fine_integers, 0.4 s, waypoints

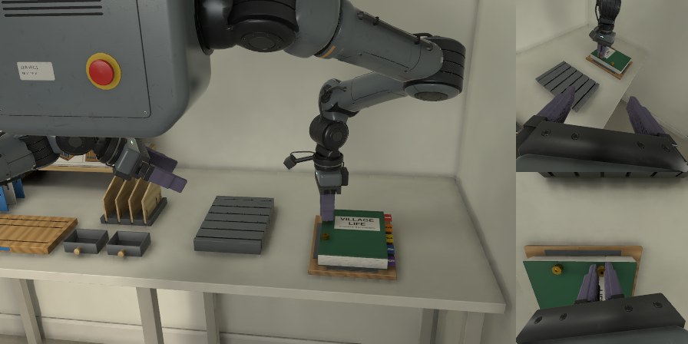R 406 -322 65, 0 0 -100, 98 19 0, 14. L 224 -16 238, 39 -73 -56, -88 -47 0, 94. Base. Camera -711 -369 673, 90 17 -41, 17 -98 -4
40638,-32196,6485,-19928,-24243,-28,1409,22369,-1620,23789,20765,-12414,11009,9400,0,0,0

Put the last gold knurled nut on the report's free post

40641,-32177,5834,-19923,-24251,-30,971,22369,-1626,23792,20766,-12412,11008,9400,1,-8,1
